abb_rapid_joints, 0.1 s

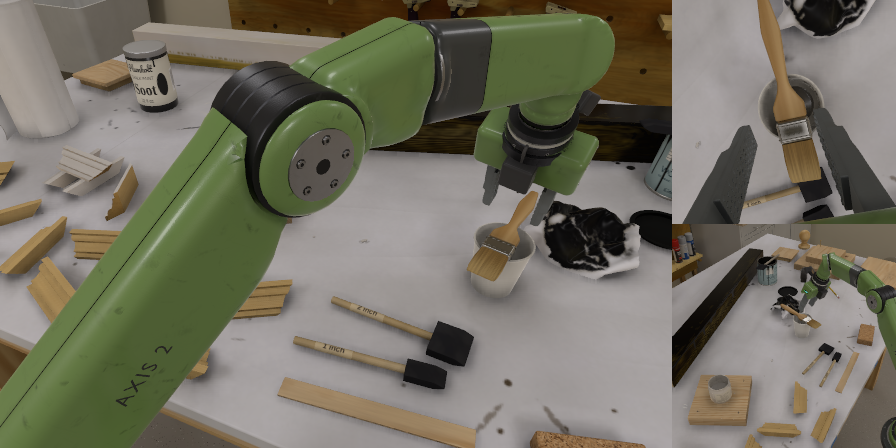R joints 32 44 54 -10 76 138, 523 -278 152, 35 -2 -94, -24 -97 -7, 52. Camera 11 -240 504, 72 29 -64, 37 -93 0
MoveAbsJ [31.9,43.6,53.9,-10.5,76.5,138.2], vmax, fine, tool0;
g_MoveTo 51.9;

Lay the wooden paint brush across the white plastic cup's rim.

MoveAbsJ [32.3,42.5,48.1,-14.1,85.2,136.0], vmax, fine, tool0;
